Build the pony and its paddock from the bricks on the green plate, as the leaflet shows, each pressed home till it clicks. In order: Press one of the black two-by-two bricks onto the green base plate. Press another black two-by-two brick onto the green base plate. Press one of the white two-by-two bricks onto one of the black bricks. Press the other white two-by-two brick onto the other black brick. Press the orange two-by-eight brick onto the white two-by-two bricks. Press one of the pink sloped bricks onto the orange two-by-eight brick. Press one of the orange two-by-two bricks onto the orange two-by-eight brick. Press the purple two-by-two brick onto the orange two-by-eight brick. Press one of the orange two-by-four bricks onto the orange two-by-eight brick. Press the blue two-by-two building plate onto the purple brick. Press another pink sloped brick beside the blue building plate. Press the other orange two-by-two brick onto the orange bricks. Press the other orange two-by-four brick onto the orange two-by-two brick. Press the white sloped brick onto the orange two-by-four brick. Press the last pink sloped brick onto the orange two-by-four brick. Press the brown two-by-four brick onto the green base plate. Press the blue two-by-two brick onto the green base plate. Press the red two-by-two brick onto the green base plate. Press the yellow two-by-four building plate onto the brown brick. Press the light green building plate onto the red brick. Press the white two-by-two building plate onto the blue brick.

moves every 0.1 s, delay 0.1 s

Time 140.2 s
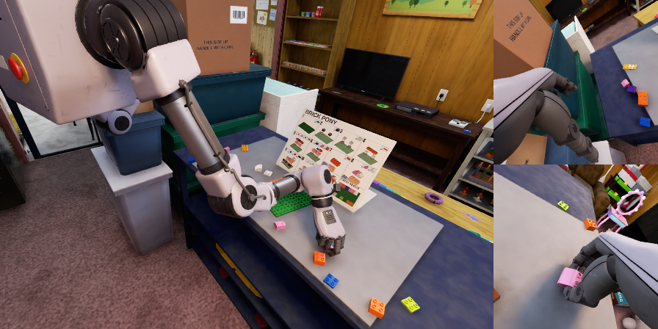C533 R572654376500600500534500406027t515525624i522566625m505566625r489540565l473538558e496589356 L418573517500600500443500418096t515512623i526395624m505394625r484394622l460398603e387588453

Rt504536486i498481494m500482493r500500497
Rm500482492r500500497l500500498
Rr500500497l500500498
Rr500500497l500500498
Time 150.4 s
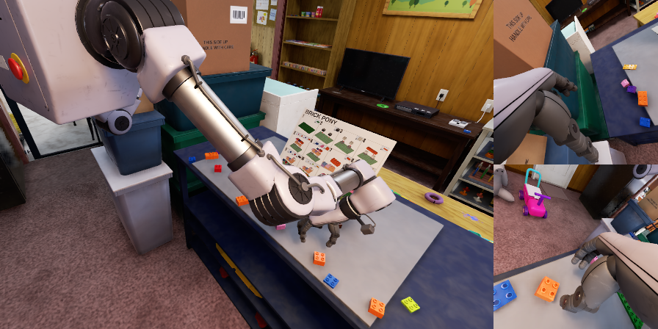C533 R560644370500600500404500529058t515510624i524584626m505583625r489540566l473538559e518569332 L418573517500600500443500418096t515512623i526395624m505394625r484394622l460398603e387588453

R507505487500495499500
R503503494
hold
hold
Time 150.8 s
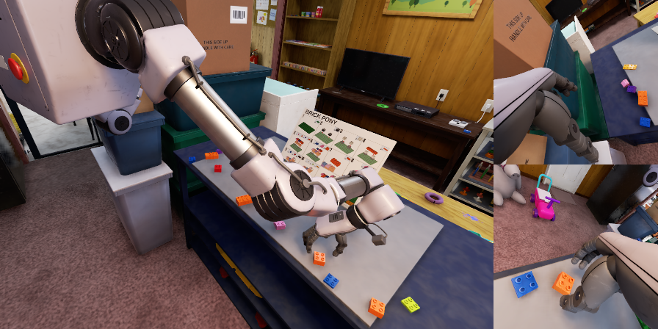C533 R563645365500600500403500523058t515510624i524584626m505583625r489540566l473538559e519569335 L418573517500600500443500418096t515512623i526395624m505394625r484394622l460398603e387588453

hold
R499506500499501500500t500503500i500499499m500499500
R498511501499502500500t500506500i500496499m500495500
R498514501i500495500
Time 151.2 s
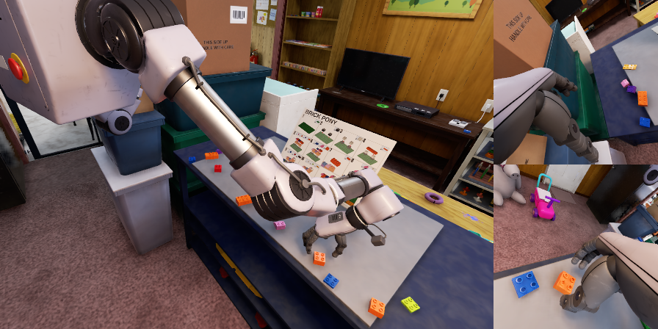C533 R563647365500600500403500524056t515512624i524583625m505583625r489540566l473538559e519569335 L418573517500600500443500418096t515512623i526395624m505394625r484394622l460398603e387588453

R499515500t500505500i500495500m500495500
R500513500t500504500i500495500m500495500
R500509501t500504500i500495500m500495500
Rt500503500i500496500m500496500
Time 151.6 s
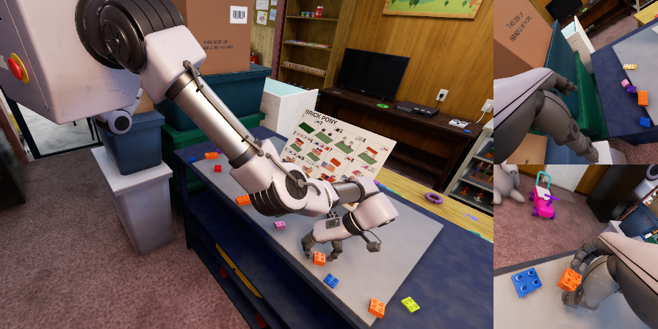C533 R562653365500600499403500525043t515518624i523576625m505576625r489540566l473538559e518571340 L418573517500600500443500418096t515512623i526395624m505394625r484394622l460398603e387588453

Rt500503500i500496500m500496500
Rt500503500i500496500m500496500
Rt500504500i500496500m500496500
Rt500504500i500496500m500496500
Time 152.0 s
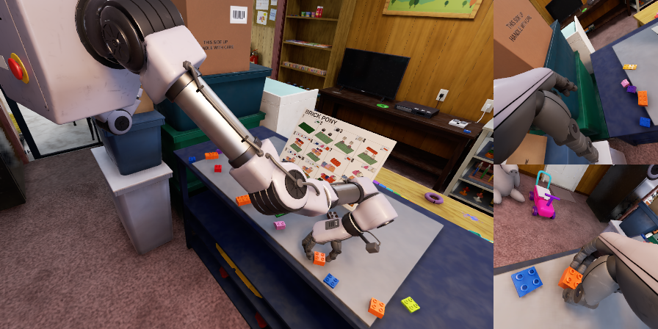C533 R562653365500600499403500525034t515521624i523571625m505570625r489540566l473538559e518572341 L418573517500600500443500418096t515512623i526395624m505394625r484394622l460398603e387588453

Rt500504500i500496500m500496500
Rt500504500i500496500m500496500
Rt500505499i500498500m500498499
Rt502519495i499492498m500492497r500500498l500500498
Rt503532489i499486496m500486494r500500497
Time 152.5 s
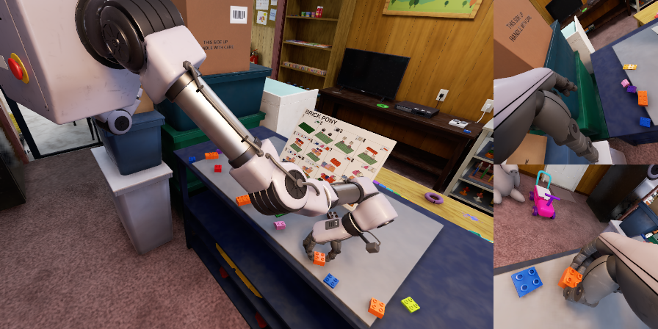C533 R562653365500600499403500525029t515524624i522568625m505567625r489540566l473538559e518572341 L418573517500600500443500418096t515512623i526395624m505394625r484394622l460398603e387588453

Rt504535486i499483494m500484493r500500497l500500497
Rt504535486i498481494m500482493r500500497
R500499500m500481492r500500497l500500498
R500494501500501500500r500500497l500500498
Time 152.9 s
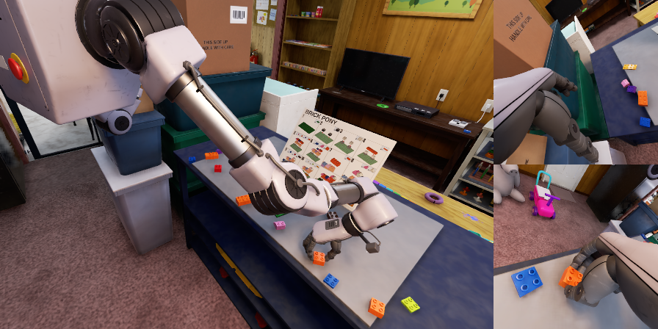C533 R562653365500600499403500525025t515527624i522567625m505567625r489540562l473538556e518572341 L418573517500600500443500418096t515512623i526395624m505394625r484394622l460398603e387588453

R499488504500502500500r500500497l500500498
R496483513500504500500
R491481525500507500500r500501497l500501498
R487483537501511501500
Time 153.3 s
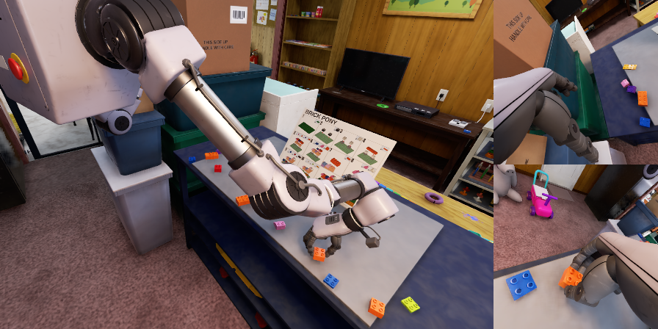C533 R562649368500600499404501528025t515526624i522567625m505567625r489540559l473538554e518571337 L418573517500600500443500418096t515512623i526395624m505394625r484394622l460398603e387588453

R484486544501514501500
R482487549501515500500m500482493r500501499l500501498
R482488549500515500500
R482488549501516500500
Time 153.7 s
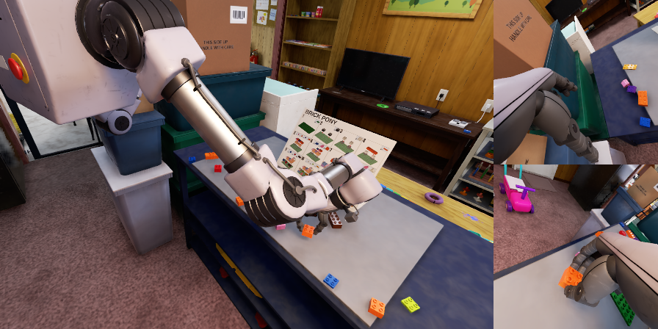C533 R555642385500600499411501545025t515526624i522567625m505567625r488542556l473539552e515572334 L418573517500600500443500418096t515512623i526395624m505394625r484394622l460398603e387588453

R482488550501516500500
R482488549501516500500
R483488549501515501500
R483487549501515500500
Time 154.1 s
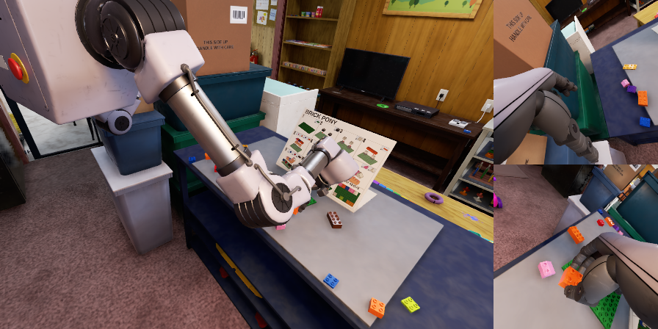C533 R547637406500600500423501564025t515526624i522567625m505567625r488542556l472539551e510577338 L418573517500600500443500418096t515512623i526395624m505394625r484394622l460398603e387588453

R483488549500515500500
R483488549500515500500
R483489548501515500500
R485495541501513500500
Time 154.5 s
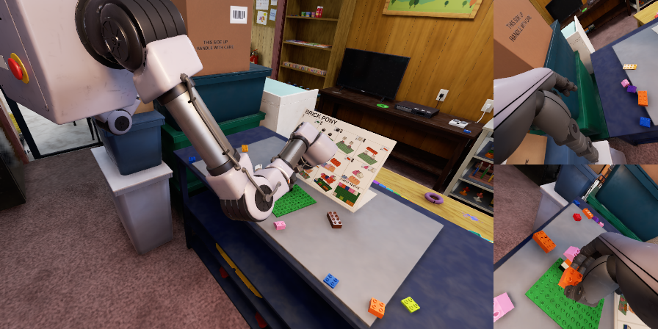C533 R539632426500600500439500579025t515526624i522567625m505567625r488542556l472539551e503585350 L418573517500600500443500418096t515512623i526395624m505394625r484394622l460398603e387588453

R488504531500510500500
R493509518
R497511507500502499500
R500508501
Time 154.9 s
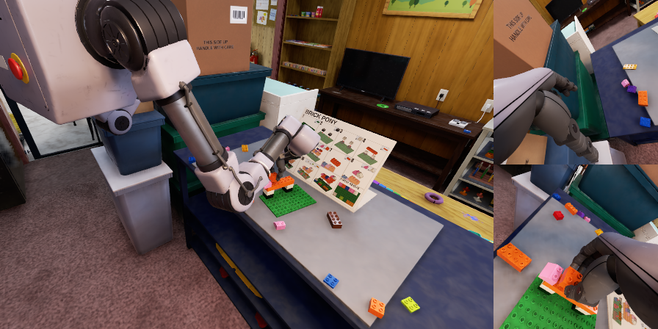C533 R534632440499600500451500587025t515526624i522567625m505567625r488542556l472539551e494590361 L418573518500600500443500418096t515512623i526395624m505394625r484394622l460398603e387588453

hold
hold
hold
hold
hold
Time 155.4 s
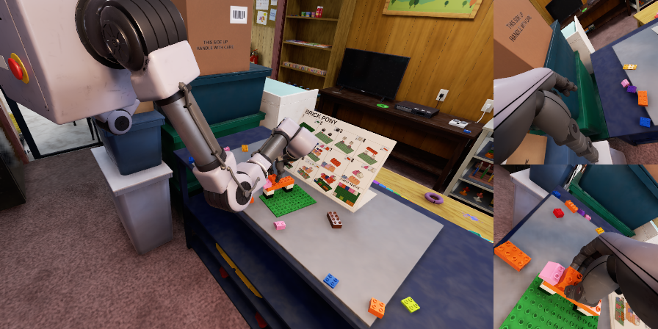C533 R534634440500600500452500588025t515526624i522567625m505567625r488542556l472539551e493590362 L418573517500600500443500418096t515512623i526395624m505394625r484394622l460398603e387588453

R500502499
R500504498499501501500
R500505498
R500504499
R499503498
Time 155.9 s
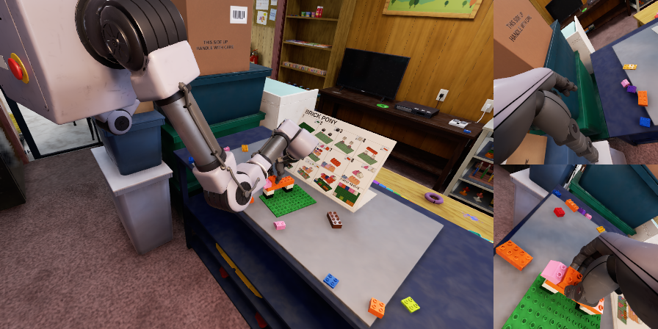C533 R534636440499600499453500588025t515526624i522567625m505567625r488542556l472539551e493590362 L418573517500600500443500418096t515512623i526395624m505394625r484394622l460398603e387588453

hold
R500501499
R501501501
R500501502
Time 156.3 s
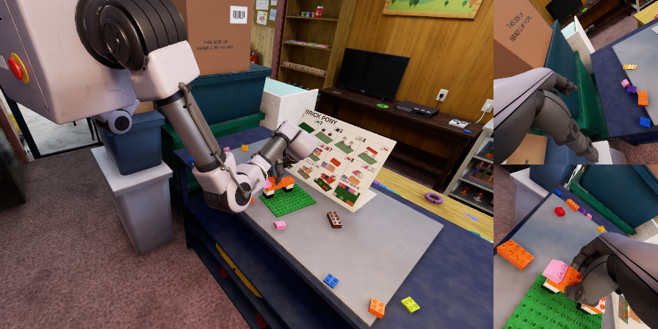C533 R534636439499600499453500588025t515526624i522567625m505567625r488542556l472539551e493590361 L418573517500600500443500418096t515512623i526395624m505394625r484394622l460398603e387588453

R499501502
R498501500
R498501498
R500501498
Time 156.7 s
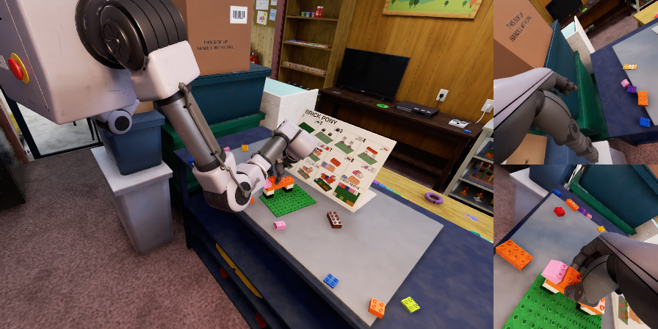C533 R533636440499600499453500588025t515526624i522567625m505567625r488542556l472539551e493590361 L418573517500600500443500418096t515512623i526395624m505394625r484394622l460398603e387588453

R502501499
R501503500
R500505500
R499507499
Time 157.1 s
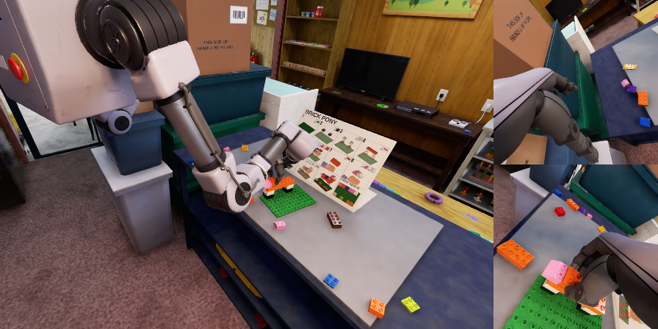C533 R533636439499600499453500588025t514526624i522567625m505567625r488542556l472539551e493590361 L418573517500600500443500418096t515512623i526395624m505394625r484394622l460398603e387588453

R499508499
R499507499500500500500t506535486m500482492r500501500l500501500
R499506499
hold
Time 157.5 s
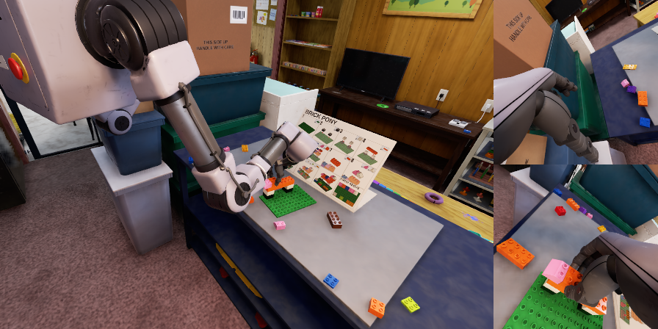C533 R533637439500600500453500588025t515526624i522566625m505566625r488542556l472540551e493590361 L418573517500600500443500418096t515512623i526395624m505394625r484394622l460398603e387588453

hold
R500503499t502519495i499491498m500491497
R500501500t499500500i500499500m500499500
R501500500t500499500i500501500m500501500
hold
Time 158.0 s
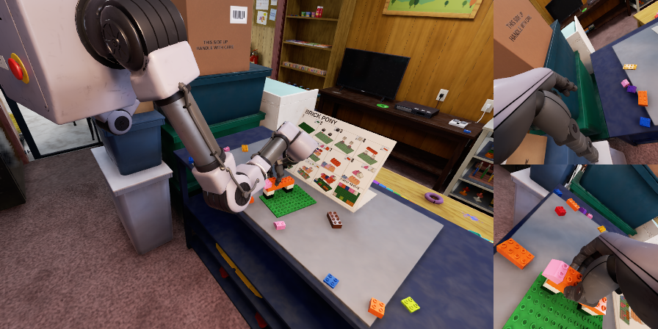C533 R533637439500600500452500588028t515524625i522567625m505567625r488543556l472540551e493590361 L418573517500600500443500418096t515512623i526395624m505394625r484394622l460398603e387589453

R501500499t500500499i500501500m500501500
R500499500i500501500
R500496500t500496500i500504500m500504500
R500492500t500492500i501508499m500509499r500498504l500498504
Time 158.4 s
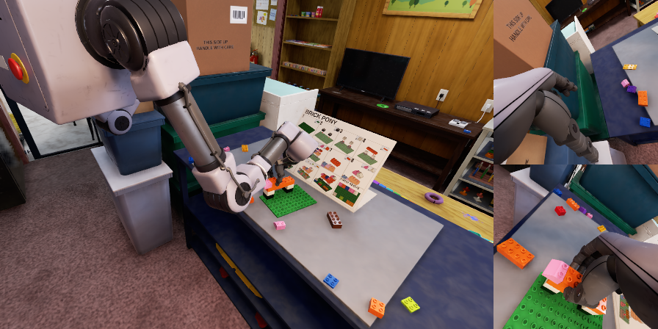C533 R534637439500600499453500588031t515523624i522569626m505569625r488543556l472540551e493590361 L418573517500600500443500418096t515512623i526395624m505394625r484394622l460398603e387588453

R500485500t500490501i501510500m500511500r500499505l500499504
R500480500t500490500i501511500m500511500r500499505l500499504
R500478500501500500500r500499505l500499504
R500481500i500503500m500503500r500499504l500499504
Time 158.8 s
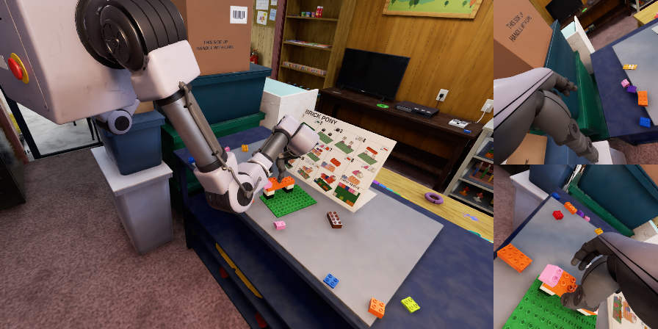C533 R534630439500600500453500588054t515512624i524582625m505582625r488542561l473539555e494590360 L418573517500600500443500418096t515512623i526395624m505394625r484394622l460398603e387588453

R500489500r500499504l500499503
hold
hold
hold
B503501504
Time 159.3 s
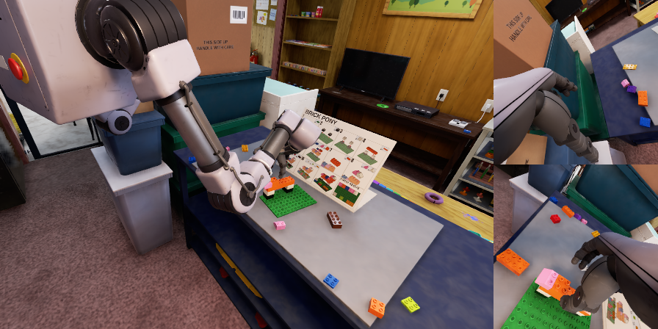C533 R534626439500600500453500588058t515510624i524583625m505583625r489540566l473538559e496589359 L418573517500600500443500418096t515512623i526395624m505394625r484394622l460398603e387588453

B510502516
B521504533
R500499502 B532506549
B541507561
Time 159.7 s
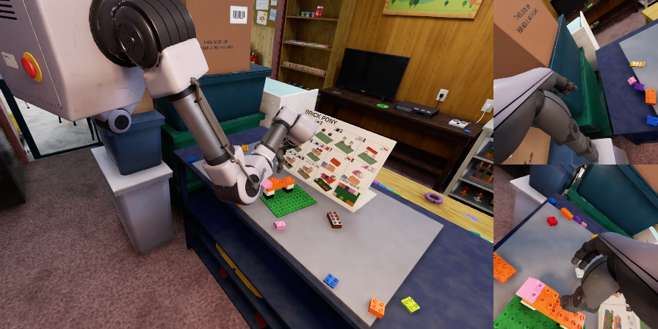C533 R532626452500600500447500585058t515510624i524583625m505583625r489540566l473538559e498589367 L412573523500600500449500414096t515512623i526395624m505394625r484394622l460398603e385588456

B546508568
B546509569
B543509566
B539508560
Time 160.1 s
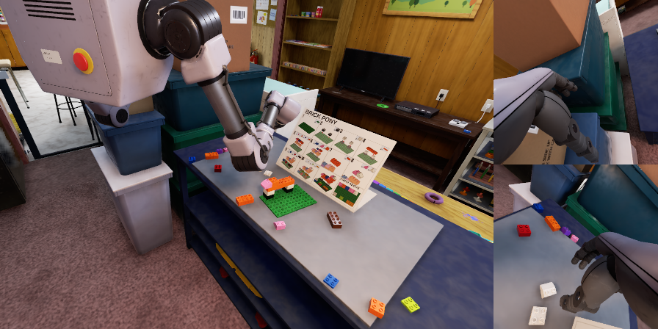C533 R523626493500600500432500573058t515510624i524583625m505583625r489540566l473538559e506589402 L391573539500600500466500406096t515512623i526395624m505394625r484394622l460398603e378588468

B531506548
B520503531
B509501514
hold
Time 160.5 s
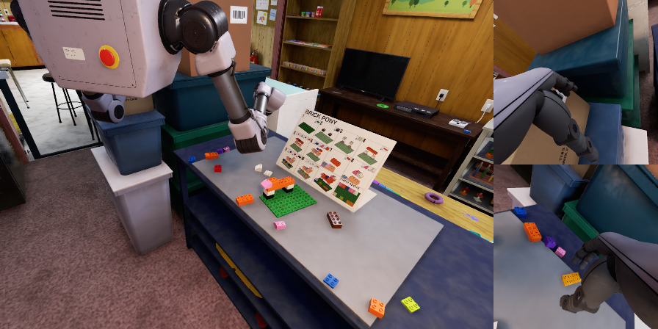C533 R512626518500600500423500564058t515510624i524583625m505583625r489540566l473538559e508589429 L376573547500600500479500402096t515512623i526395624m505394625r484394622l460398603e371588475

hold
hold
hold
R496502501499498500500
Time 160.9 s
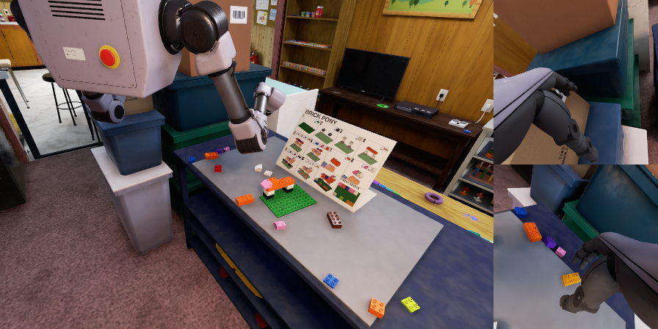C533 R513626517500600500423500564058t515510624i524583625m505583625r489540566l473538559e508589429 L376573546500600500478500402096t515512623i526395624m505394625r484394622l460398603e372588476

R491505503498496500500
R484508506496493500500
R479511507494490499500
R472514508492486499500
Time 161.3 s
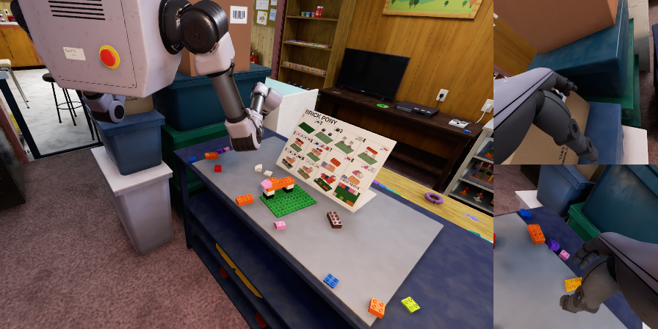C533 R508629519500600496418502558058t515510624i524583625m505583625r489540566l473538559e504590433 L376573546500600500478500402096t515512623i526395624m505394625r484394622l460398603e372588476

R468516510492484499500
R467516511492484498500
R466517511491484497500
R465517510491484497500
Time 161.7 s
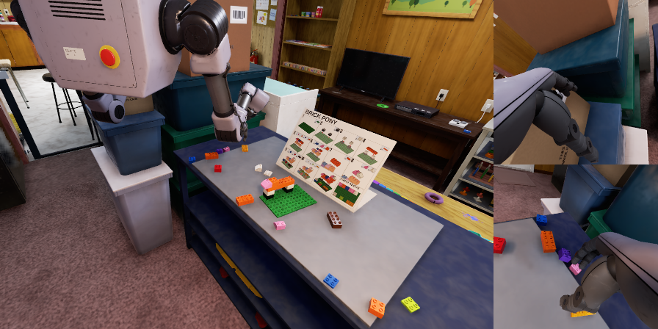C533 R495635522504599485408510537058t515510624i524583625m505583625r489540566l473538559e490589447 L376573547500600500478500402096t515512623i526395624m505394625r484394622l460398603e372588476

R466516510492484497500
R466516510492484496500
R466516510493484495500
R471514508494486496500
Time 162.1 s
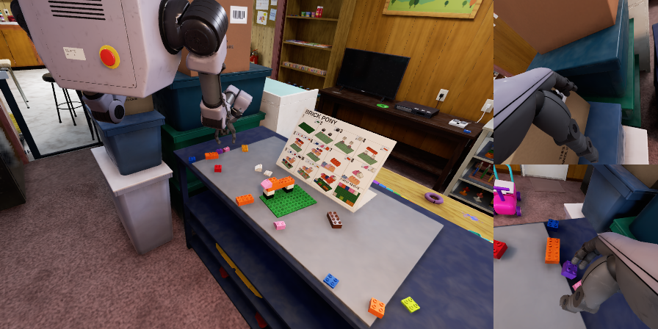C533 R481642526514596475402518513058t515510624i524583625m505583625r489540566l473538559e476583462 L376573547500600500478500402096t515512623i526395624m505394625r484394622l460398603e372588476

R476512506495489497500
R484508505497493497500
R489505503499495498500
R495502501
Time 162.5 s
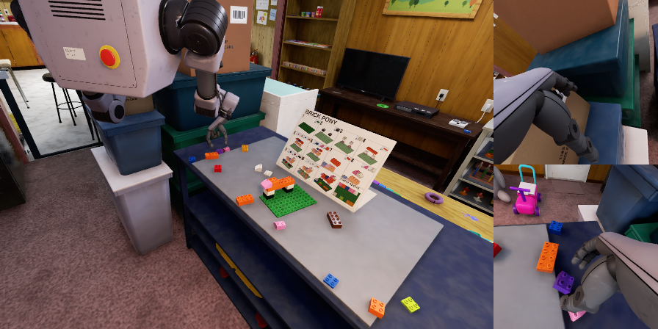C533 R472647528523593472403523497058t515510624i524583625m505583625r489540566l473538559e468576471 L376573547500600500478500402096t515512623i526395624m505394625r484394622l460398603e372588476

R499501500500499500500
R500500500
hold
hold
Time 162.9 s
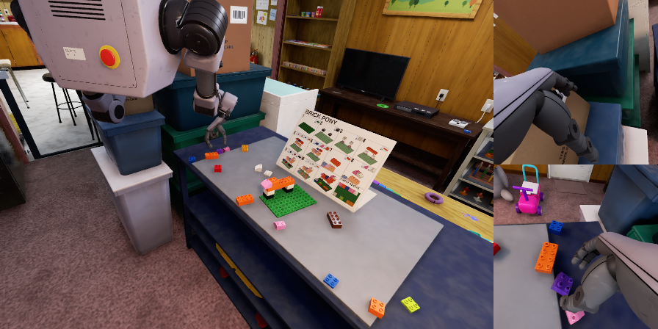C533 R471647528524593472403523496058t515510624i524583625m505583625r489540566l473538559e467575472 L376573547500600500478500402096t515512623i526395624m505394625r484394622l460398603e372588476

hold
R501500500
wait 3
R502505497499501500500t500505500i500496500m500497500
R503510495498501500500t500506500i500495500m500495500
R504514494i500495500m500495500
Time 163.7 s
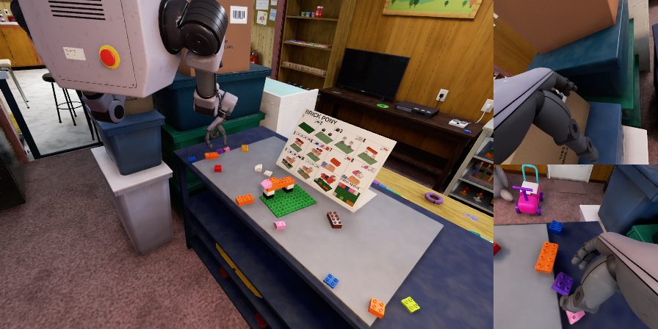C533 R472648528523593471403523496056t515511624i524582625m505583625r489540566l473538559e468575472 L376573547500600500478500402096t515512623i526395624m505394625r484394622l460398603e372588476

R503514496t500504500i500495500m500495500
R503511497t500504500i500495500m500495500
R502507498t500504500i500495500m500495500
R501504499t500503500i500495500m500495500
